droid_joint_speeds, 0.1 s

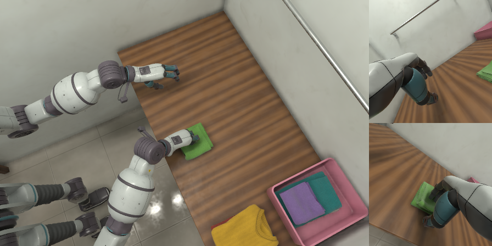R joints 29 12 -38 104 -8 -75 41, 641 9 34, 9 0 -100, 100 0 9, 61, tips 21 17 153, 30 98 155, 6 99 155. L joints 15 17 -1 114 18 -47 1, 692 256 143, 48 -7 -87, -87 11 -49, 60, tips 21 -18 153, 30 -98 155, 6 -98 154. Torso joints 535. Base. Camera 527 -260 1148, 14 30 -94, 90 -43 0

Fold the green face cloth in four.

[-0.09, 0.02, -0.03, 0.11, -0.09, 0.00, 0.03, 0.49, 0.000, 0.000, 0.000, 0.000, 0.000, 0.000, 0.000, 0.000, 0.000, 0.00, 0.00, 0.00, 0.00, 0.00, 0.00, 0.00, 0.49, 0.000, 0.000, 0.000, 0.000, 0.000, 0.000, 0.000, 0.000, 0.000, 0.000, 0.000, 0.000, 0.00]
